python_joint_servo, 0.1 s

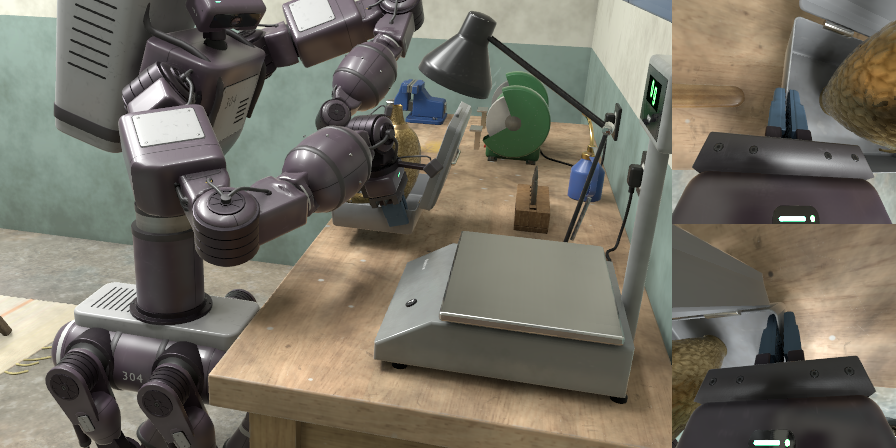R joints 60 59 -36 124 63 -89 68, 598 -173 954, 31 19 -93, -1 -98 -20, 5. L joints 124 47 -119 141 -151 80 142, 532 72 963, 76 -9 -64, -1 -99 13, 3. Torso joints 172. Camera 792 -1478 1416, -22 91 -34, 97 25 3
right.servo_j([1.039, 1.022, -0.627, 2.159, 1.094, -1.551, 1.190])
right.gripper.move(0.005)
left.servo_j([2.173, 0.815, -2.072, 2.459, -2.638, 1.390, 2.484])
left.gripper.move(0.003)
torso.move(0.172)

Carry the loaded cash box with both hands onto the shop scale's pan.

right.servo_j([1.026, 1.031, -0.599, 2.166, 1.121, -1.526, 1.189])
right.gripper.move(0.000)
left.servo_j([2.167, 0.832, -2.060, 2.470, -2.653, 1.388, 2.495])
left.gripper.move(0.000)
torso.move(0.174)
